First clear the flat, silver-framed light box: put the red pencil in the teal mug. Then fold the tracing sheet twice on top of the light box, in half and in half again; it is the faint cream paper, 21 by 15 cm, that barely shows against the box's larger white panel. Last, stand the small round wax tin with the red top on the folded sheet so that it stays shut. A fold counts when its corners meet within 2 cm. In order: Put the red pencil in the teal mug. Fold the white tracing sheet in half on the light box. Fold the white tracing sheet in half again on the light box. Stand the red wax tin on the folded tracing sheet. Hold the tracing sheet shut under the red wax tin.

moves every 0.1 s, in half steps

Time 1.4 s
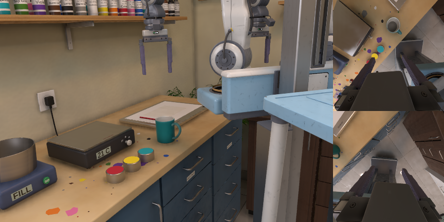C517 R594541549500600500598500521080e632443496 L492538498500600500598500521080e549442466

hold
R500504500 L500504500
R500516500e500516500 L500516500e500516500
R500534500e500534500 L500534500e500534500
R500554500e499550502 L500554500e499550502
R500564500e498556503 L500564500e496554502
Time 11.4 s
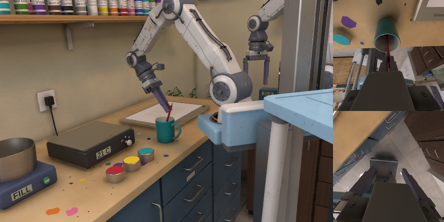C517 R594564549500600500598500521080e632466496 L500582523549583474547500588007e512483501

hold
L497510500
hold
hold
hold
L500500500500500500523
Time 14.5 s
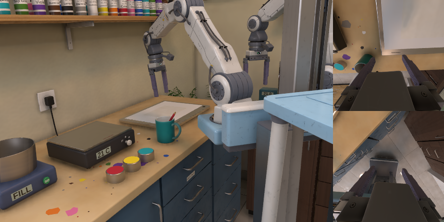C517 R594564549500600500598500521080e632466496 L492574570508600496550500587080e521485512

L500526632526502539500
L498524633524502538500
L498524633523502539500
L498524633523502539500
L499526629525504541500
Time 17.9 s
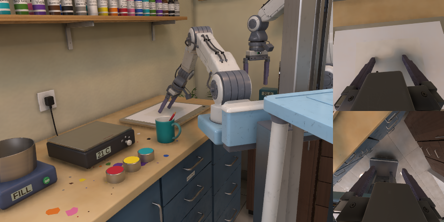C517 R594564549500600500598500521080e632466496 L493607618452583531554500584080e535512539

hold
L500510497498500499492
hold
L500510497498500499492
hold
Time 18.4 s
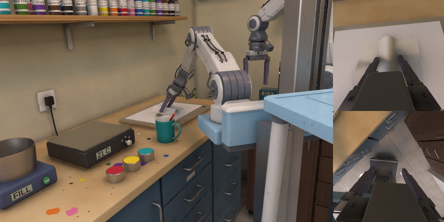C517 R594564549500600500598500521080e632466496 L493607618453583531554500584058e535512539

L500510497498500499492
hold
L500510497498500499492
hold
hold
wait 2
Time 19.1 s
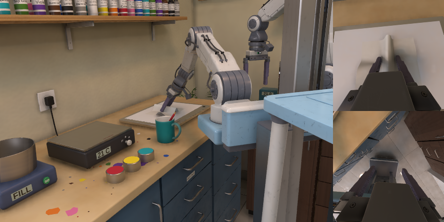C517 R594564549500600500598500521080e632466496 L493607618453583531554500584043e535512539

L500496497498500499497
L500482497498500499497
L500476497500500500497
L498476499
L500482500500500500497
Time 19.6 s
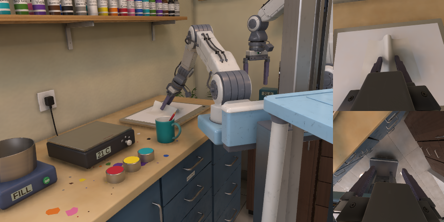C517 R594564549500600500598500521080e632466496 L493604617453583531554500584037e535510538

L500486500
L500484500500500500497
L500484500
L500484500500500500497
L500482500
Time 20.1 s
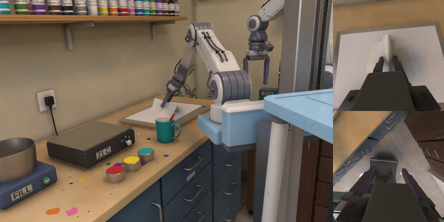C517 R594564549500600500598500521080e632466496 L493601617453583530554500584028e535508537

L500482500500500500497
L500480500
L500480500500500500497
L500478500
L500476500500500500497
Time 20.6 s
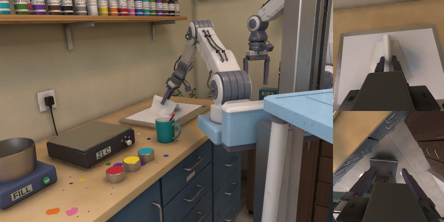C517 R594564549500600500598500521080e632466496 L493596617453583530554500584022e535506536

L500474500
L500472500500500500497
L500468500
L500464500500500500497
L500462500
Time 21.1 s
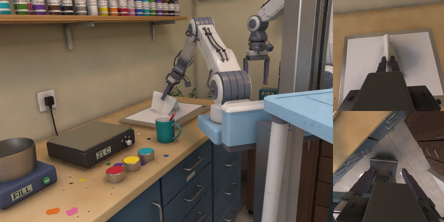C517 R594564549500600500598500521080e632466496 L493591617453583531554500584013e535503534

L500462500500500500497
L500462500
L500466500500500500497
L500472500
L500482500500498500497
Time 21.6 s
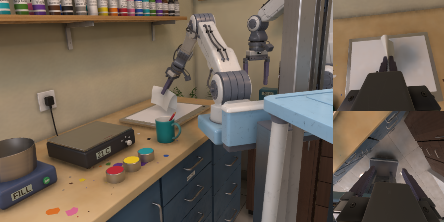C517 R594564549500600500598500521080e632466496 L493583617453583531554500584005e536500532

L500490500
hold
hold
hold
L503504492493510510500
L506506485486518519500
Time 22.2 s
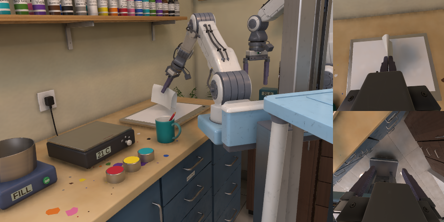C517 R594564549500600500598500521080e632466496 L493582617452583530554501584002e536500532

L508508479480526527500
L509508477477526531500
L509510477476528532500
L509510477476528532500
L511510478476528532500
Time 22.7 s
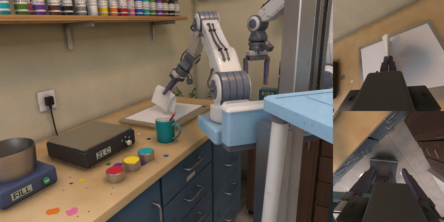C517 R594564549500600500598500521080e632466496 L495584613441576528567526570002e541499532

L508508479478528533500
L511508478478528533500
L511508478476528532500
L513508480477528531500
L510508480477528531500
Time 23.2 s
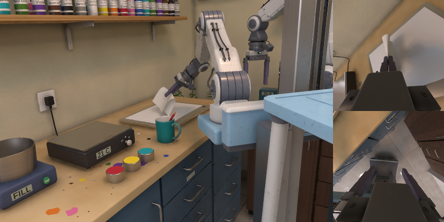C517 R594564549500600500598500521080e632466496 L497585609431566529570550551002e545498532

L510508480477528531500
L513508480476528532500
L513508480476528532500
L513510480478528533500
L511514481478528533500
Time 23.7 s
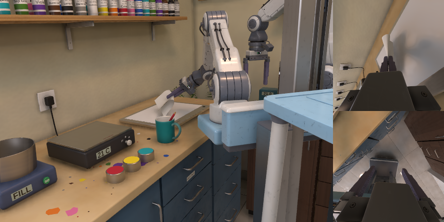C517 R594564549500600500598500521080e632466496 L499587604424555534564572527002e549499533

L510522483479528532500
L510538487479526529500
L507552490481524526500
L505558494485518521500
L502558497488514516500
